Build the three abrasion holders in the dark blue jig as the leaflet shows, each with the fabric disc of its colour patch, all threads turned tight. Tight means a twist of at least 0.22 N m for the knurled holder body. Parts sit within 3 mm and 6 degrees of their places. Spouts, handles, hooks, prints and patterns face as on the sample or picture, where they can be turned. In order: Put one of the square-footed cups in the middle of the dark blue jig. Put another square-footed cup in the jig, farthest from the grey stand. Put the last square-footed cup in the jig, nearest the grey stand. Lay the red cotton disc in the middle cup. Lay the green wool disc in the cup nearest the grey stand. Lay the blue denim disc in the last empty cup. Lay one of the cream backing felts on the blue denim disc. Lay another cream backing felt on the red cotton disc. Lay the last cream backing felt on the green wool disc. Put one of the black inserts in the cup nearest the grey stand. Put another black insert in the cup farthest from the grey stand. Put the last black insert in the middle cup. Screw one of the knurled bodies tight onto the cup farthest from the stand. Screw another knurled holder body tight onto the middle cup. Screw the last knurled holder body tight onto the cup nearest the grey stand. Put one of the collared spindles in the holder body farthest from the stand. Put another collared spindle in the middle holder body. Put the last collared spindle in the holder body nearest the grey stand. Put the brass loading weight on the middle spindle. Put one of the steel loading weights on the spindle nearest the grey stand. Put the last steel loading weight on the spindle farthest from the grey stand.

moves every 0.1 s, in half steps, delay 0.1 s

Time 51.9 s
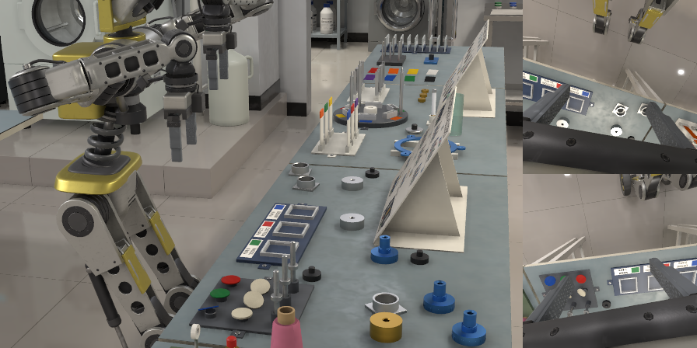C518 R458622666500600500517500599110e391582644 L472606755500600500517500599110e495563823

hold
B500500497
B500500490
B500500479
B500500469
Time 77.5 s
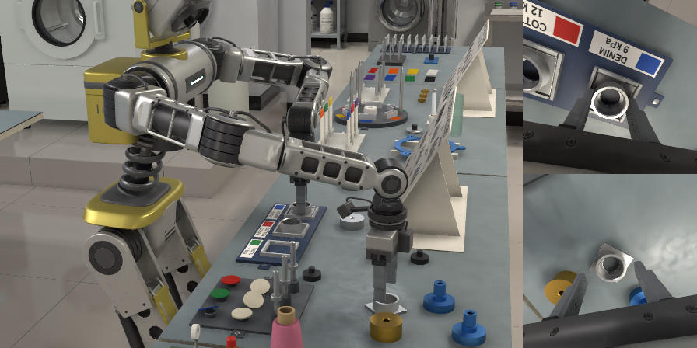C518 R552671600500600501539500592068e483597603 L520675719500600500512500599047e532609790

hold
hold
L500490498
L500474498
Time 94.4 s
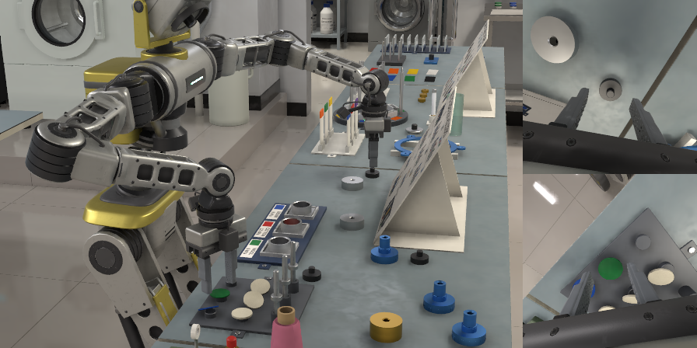C518 R475674613500600500573500569050e413595586 L571670789500600500508500600060e510598823

R502518500
hold
hold
hold
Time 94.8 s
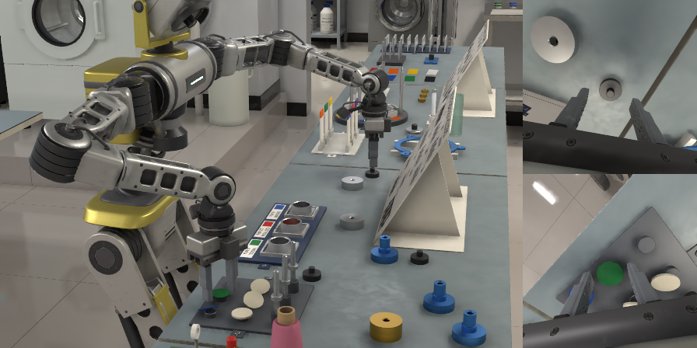C518 R476676613500600500573500569050e414595585 L571670789500600500508500600060e510598823

R500500500500500500486
hold
hold
R500500500500500500497
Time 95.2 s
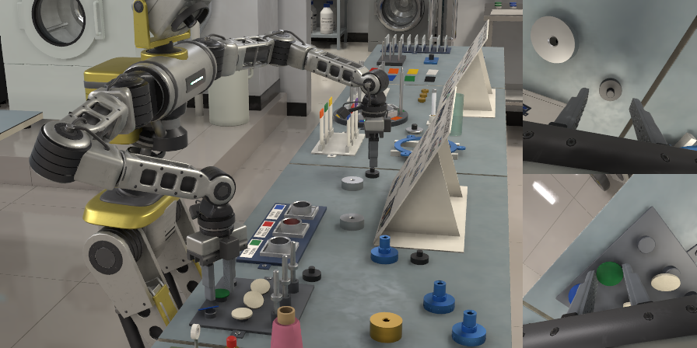C518 R476676613500600500573500569036e414595585 L571670789500600500508500600060e510598823

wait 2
R500500500500500500496
R500500500500500500508
R500492500
R500478502
R509468516500498500500
R522464540
R537470564500496500500
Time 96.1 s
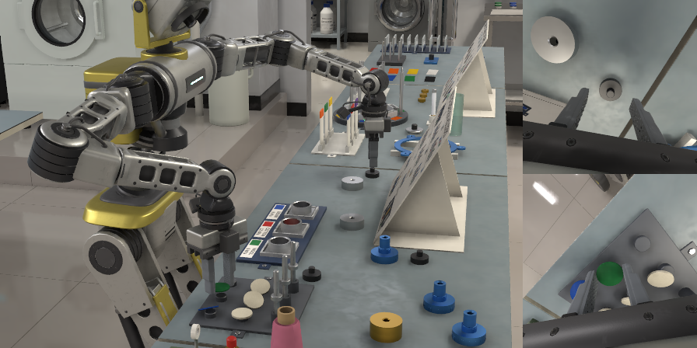C518 R477672615500600500572500569037e417595585 L571670789500600500508500600060e510598823

R547480580500496500500
R551488590500494502500
R551492592e632484506
R553494591502496500500e633482520
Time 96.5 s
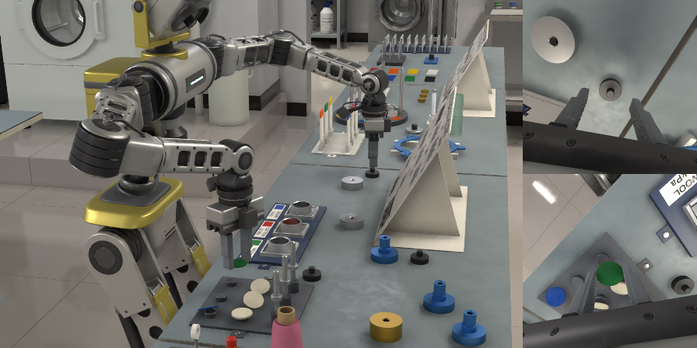C518 R487667633499600500570501572037e442592584 L571670789500600500508500600060e510598823

R553494591502494498500
R553496593
R553496591500494500500
R547502584
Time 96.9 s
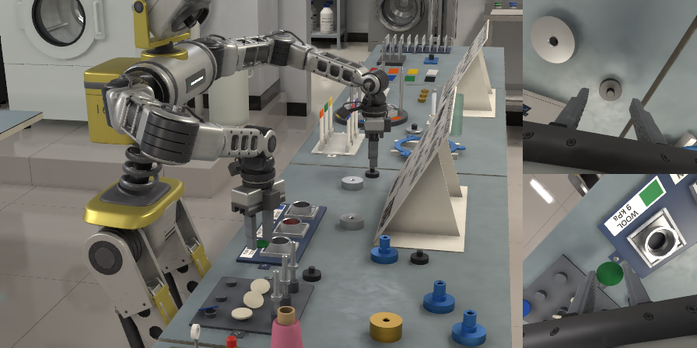C518 R498666653500600500567500574037e469591593 L571670789500600500508500600060e510598823

R538512570502496500500
R526520548
R513526522502498498500
R505522507
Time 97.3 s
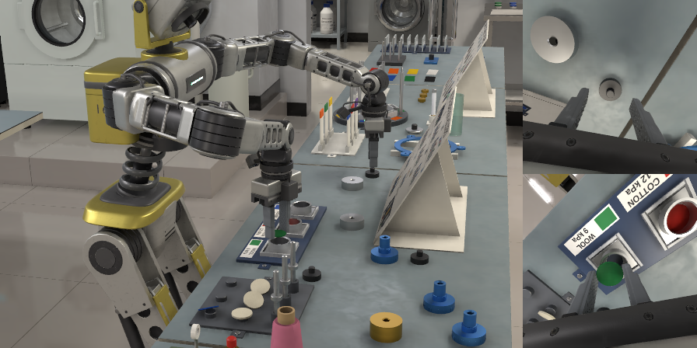C518 R505669666499600501565500576037e480594601 L571670789500600500508500600060e510598823

hold
hold
hold
R500504498
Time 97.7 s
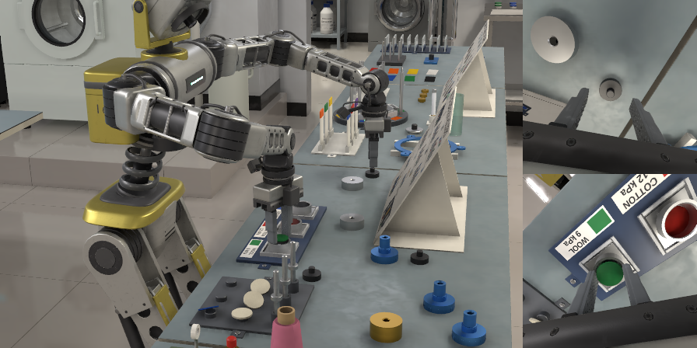C518 R505671666500600501565499576037e481595602 L571670789500600500508500600060e510598823

R500508500
R500506500
hold
R500502500500500500500
hold
R500502500500500500513
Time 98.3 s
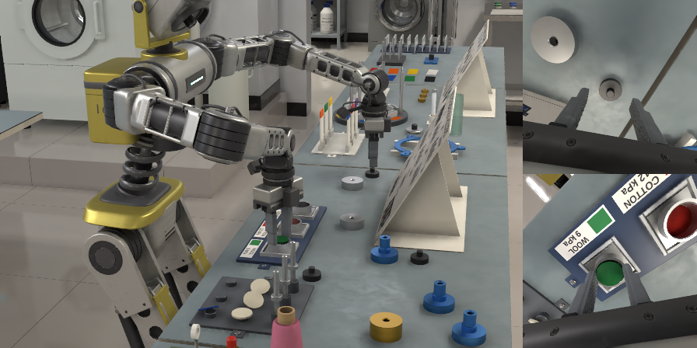C518 R505672666500600500565500576037e481595602 L571670789500600500508500600060e510598823

hold
hold
hold
R500496500
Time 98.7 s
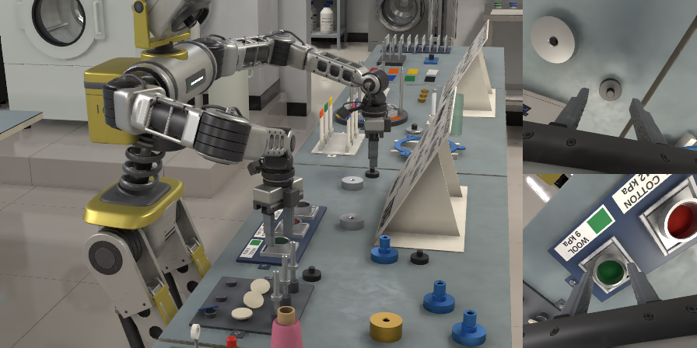C518 R505672666500600500565500576050e481595602 L571670789500600500508500600060e510598823

R500486498
R496474491498502500500
R486472468496506499500e473476479
R475478444493510497500e452474463
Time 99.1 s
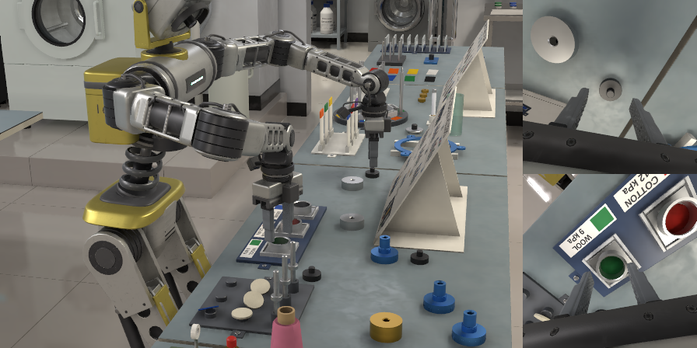C518 R504668663500600499567501575050e478592600 L572670789500600500508500600060e510598823

R464488422491512498500
R458494411491512498500
R453500405489512498500
R451502406489514498500
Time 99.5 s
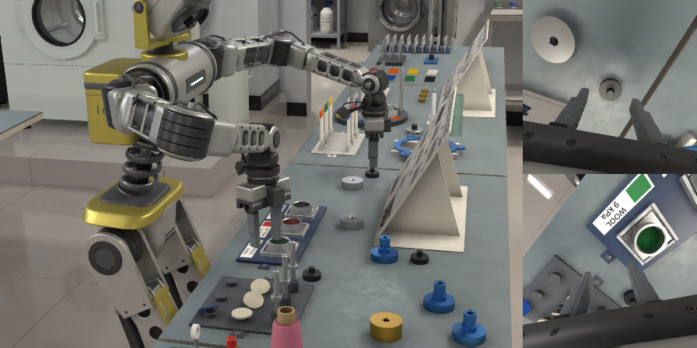C518 R496666645502600493573504568050e460590589 L571670789500600500508500600060e510598823

R449500406489514498500
R449500408489512498500
R447502409489512498500
R446502411489514498500
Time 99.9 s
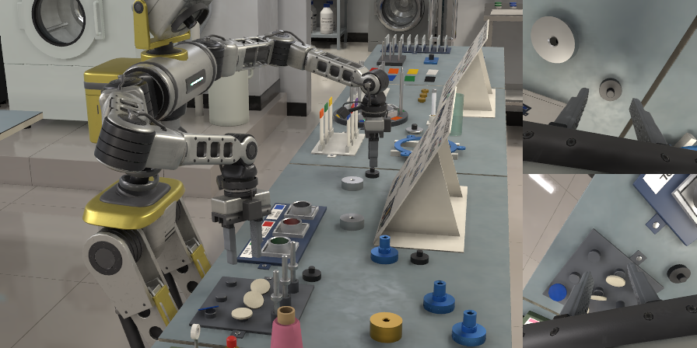C518 R485667625503599485579507561050e435592583 L571670789500600500508500600060e510598823

R444502411489514498500
R444504413489514498500
R448512425489512498500
R458520441492508500500
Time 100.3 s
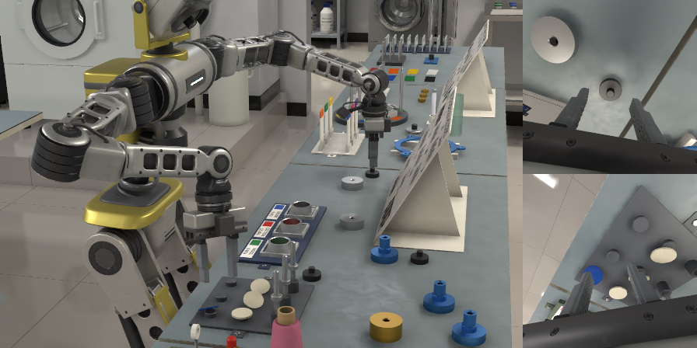C518 R472668605503597477585510551050e410596587 L571670789500600500508500600060e510598823

R476526462496504501500
R492524481498502500500
R499514494
hold
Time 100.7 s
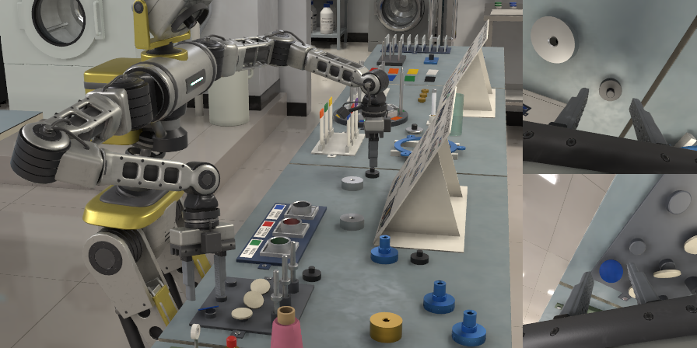C518 R470672601503597476586510550050e406596588 L571670789500600500508500600060e510598823

hold
R503510493
R504520487
R505522487
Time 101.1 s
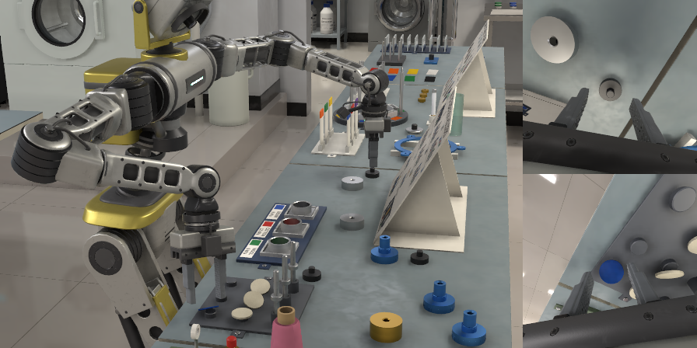C518 R470675600502597476586510550050e406596588 L571670789500600500508500600060e510598823

R504518489502502500500
hold
R500504498500500500500
hold
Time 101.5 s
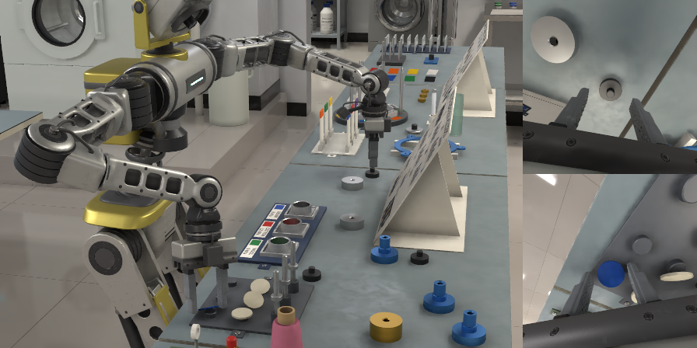C518 R471677598502597476586510549050e407596587 L571670789500600500508500600060e510598823

hold
R502500500500500500486
hold
hold
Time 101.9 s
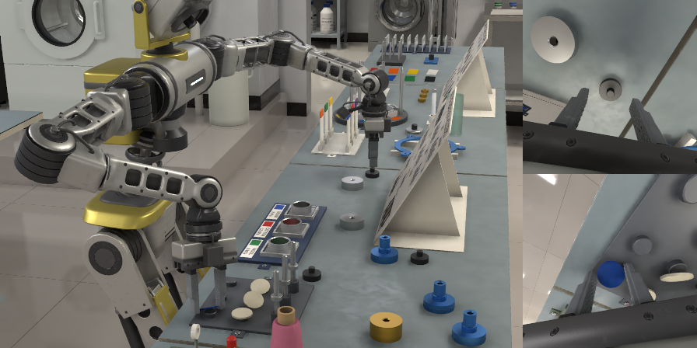C518 R471677598502597476586510549037e408596587 L571670789500600500508500600060e510598823

R500498500500500500497
hold
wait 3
R500498502
R501486504
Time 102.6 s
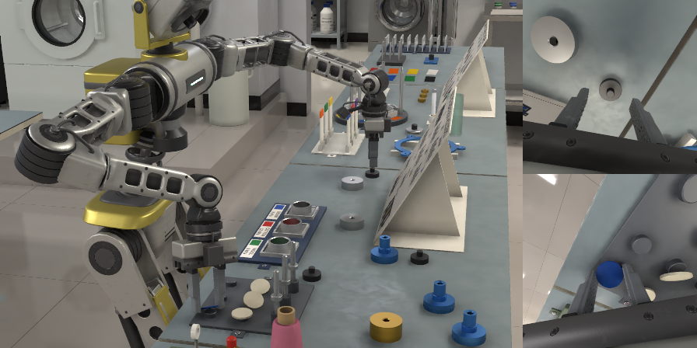C518 R471677598502597476586510549037e407596587 L571670789500600500508500600060e510598823

R504470511502498502500
R513464536505498503500
R527466562507498503500
R538476586509496504500
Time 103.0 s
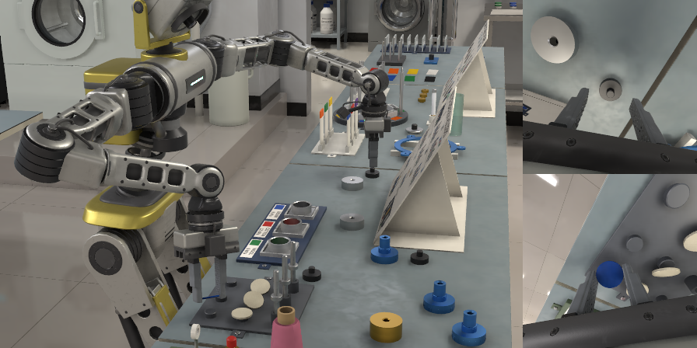C518 R473671604501598478586510551037e412595586 L571670789500600500508500600060e510598823

R542488600511494506500
R543494606511494506500e634486486
R544496607511496506500e638484499
R544496607511496506500e635488512
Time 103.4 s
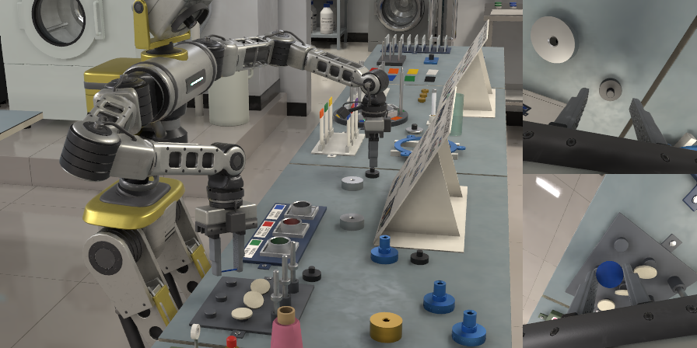C518 R482668625498599486583510555037e439593584 L571670789500600500508500600060e510598823

R544498607513494505500e630498527
R544498607513494505500e621496535
R544496607513494505500
R544496607513494505500
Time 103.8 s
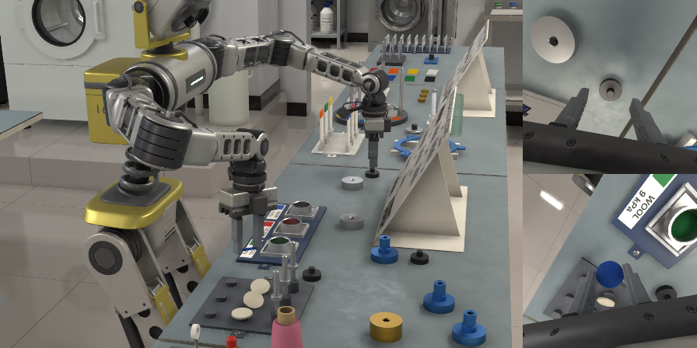C518 R491667648494600494581508558037e466592591 L571670789500600500508500600060e510598823

R546498607513494505500
R544498607513494505500
R543496606513494505500
R543496606513494505500e569510570
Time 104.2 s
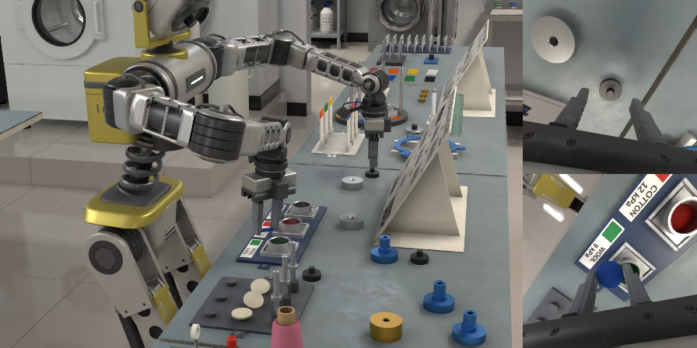C518 R501667674488599504577506563037e485595606 L571670789500600500508500600060e510598823

R543496606513494505500
R544496607513496505500
R544496607513496505500
R545496605513494504500
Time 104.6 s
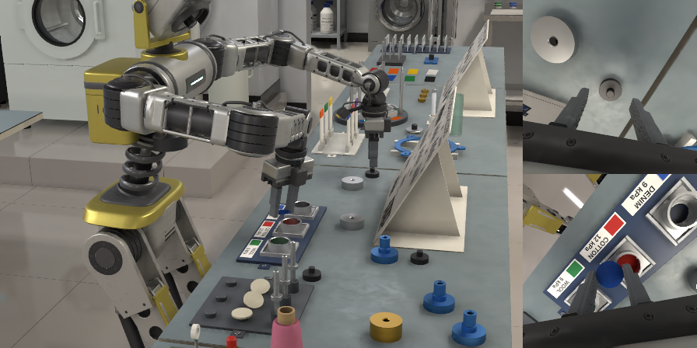C518 R510666695484598512575504566037e497599623 L571670789500600500508500600060e510598823

R543498602511496504500
R538506590509496502500
R531518573507496503500
R519526543504498501500
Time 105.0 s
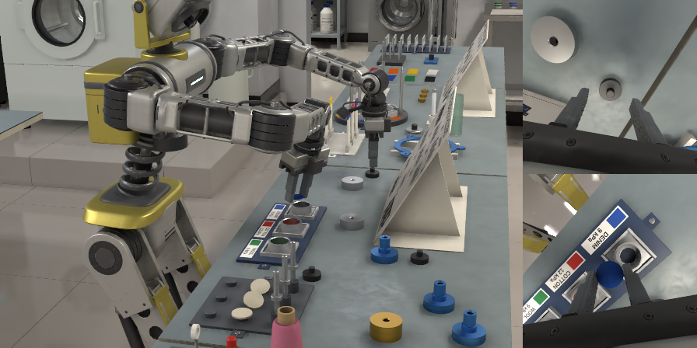C518 R518666715480596518573502569037e503603641 L571670789500600500508500600060e510598823

R509528516504500499500
R504518501
hold
hold
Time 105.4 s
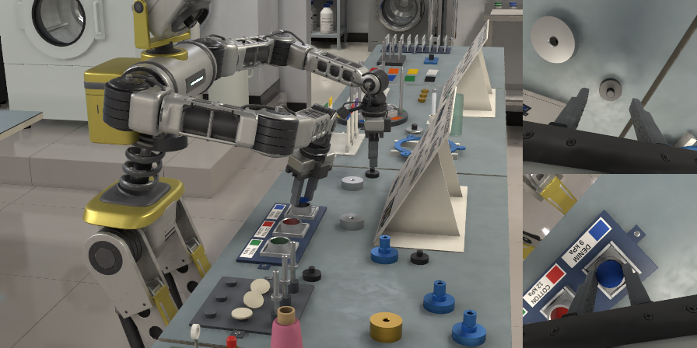C518 R520671719480596520572501569037e504606643 L571670789500600500508500600060e510598823

hold
R500502500
R500506500
hold
hold
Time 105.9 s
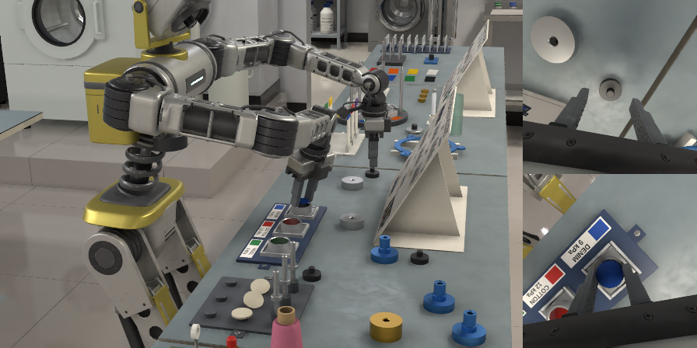C518 R520671719480596520572501569037e503606643 L571670789500600500508500600060e510598823

R500502500500500500513
hold
hold
hold
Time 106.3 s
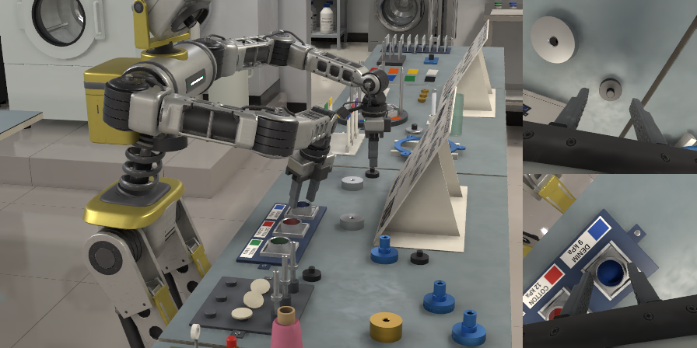C518 R520672719480596520572501569050e503606643 L571670789500600500508500600060e510598823

R500496498
R499484496500502500500
R498470490
R491468465498506498500
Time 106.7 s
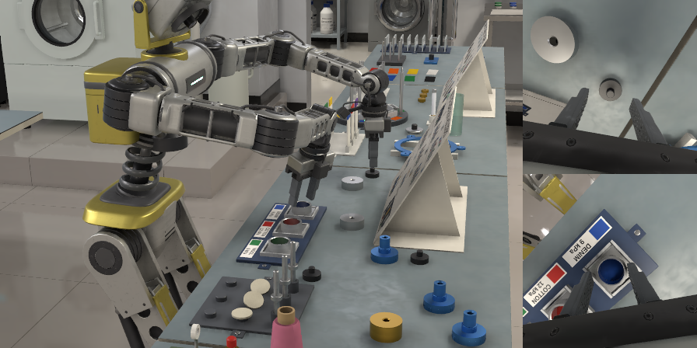C518 R520668718480596520573501568050e503605641 L571670789500600500508500600060e510598823

R483476434497510496500
R478486409499514496500
R473496395499516496500e455480395
R472502391497516495500
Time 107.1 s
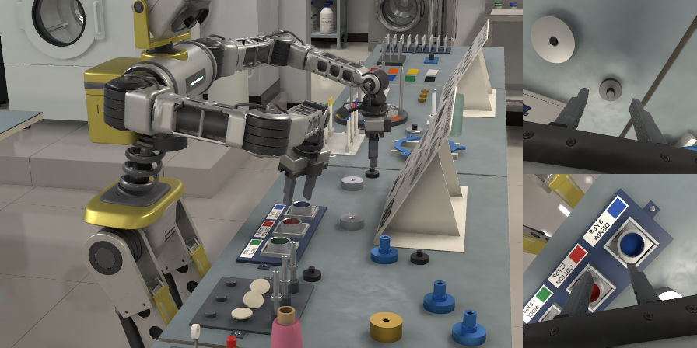C518 R515665701485597521579499561050e497600623 L571670789500600500508500600060e510598823

R472502389497518495500
R472502389497518495500
R472502389497518495500
R472502389497516495500
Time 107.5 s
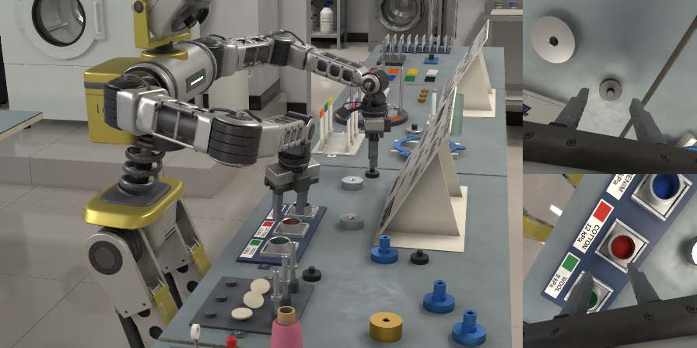C518 R509665677493598521587496550050e481598602 L571670789500600500508500600060e510598823

R472502389497516495500
R472502389497518495500
R472502389497518496500
R472502389497518496500e387486457
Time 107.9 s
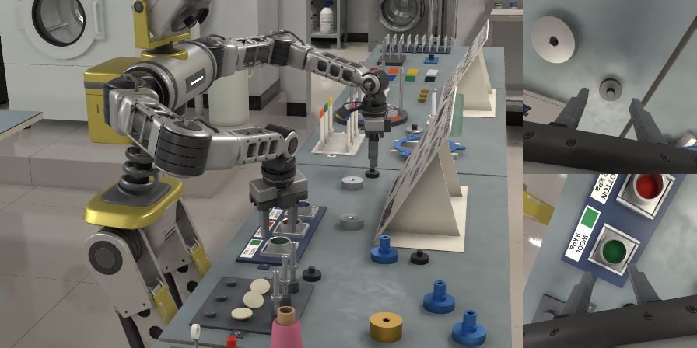C518 R503666653500598520592493538050e458597588 L571670789500600500508500600060e510598823

R472502389497518495500
R472502389497518495500
R472506391497516495500
R477514403497514496500
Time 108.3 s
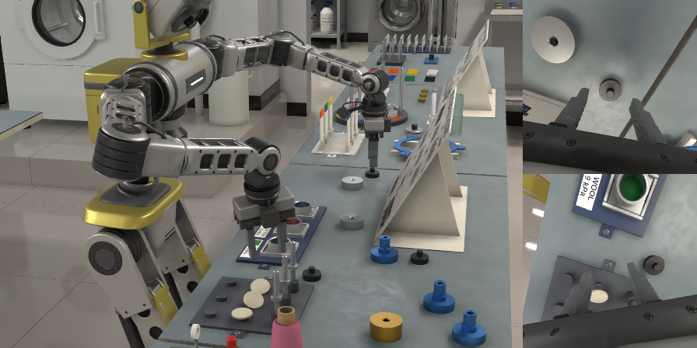C518 R497667627507598517596489525050e434595583 L571670789500600500508500600060e510598823

R480522418497512496500
R488526449
R494526481500504500500
R499518496
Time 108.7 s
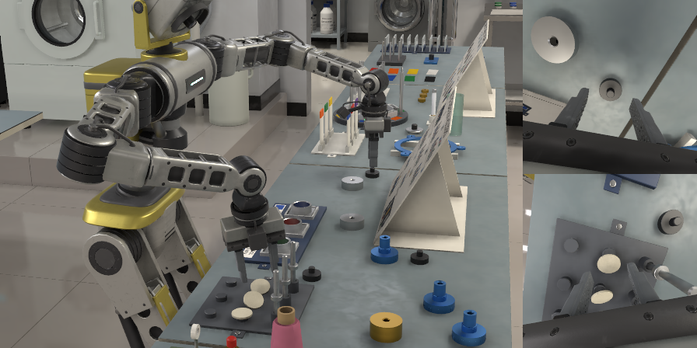C518 R494671618509598517597488521050e426596583 L571670789500600500508500600060e510598823

hold
hold
hold
R501510506500500500496
R502520510
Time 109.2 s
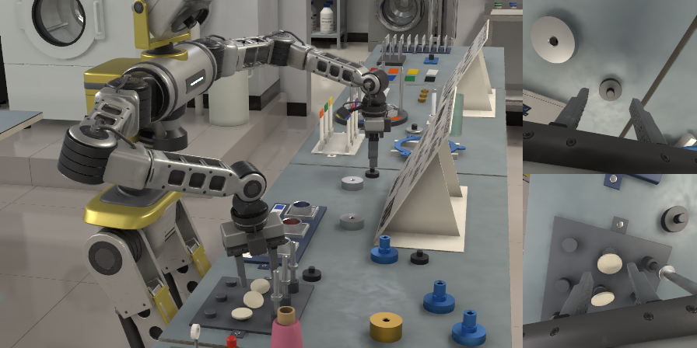C518 R495672618509598516597488520050e426596583 L571670789500600500508500600060e510598823

R500524510
R502518508
R499510506
R500504502
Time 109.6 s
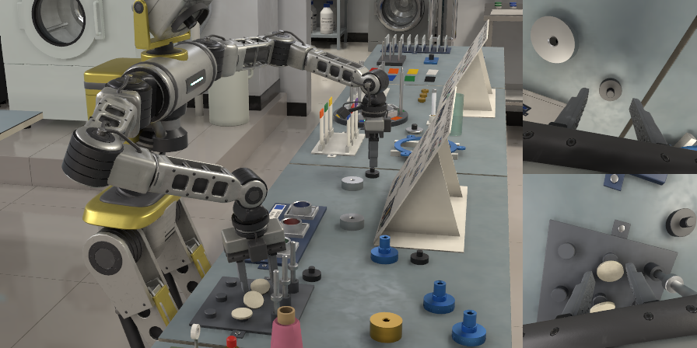C518 R495677619509598516597488520046e428597583 L571670789500600500508500600060e510598823

hold
R500500500
R500500502502500500489
hold
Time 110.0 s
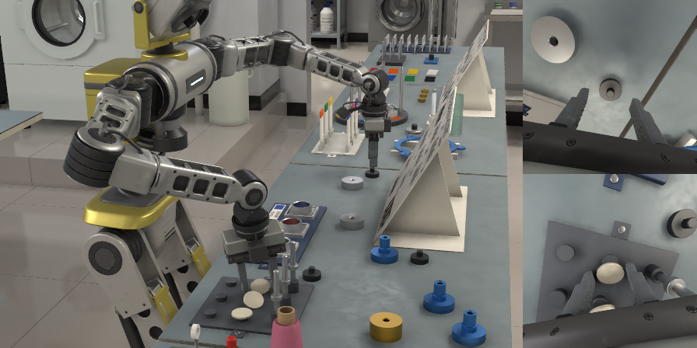C518 R495677620509598517597488520037e428597583 L571670789500600500508500600060e510598823

R500500500500500500500
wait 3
R500496500
R500484502498498498500
R502468510
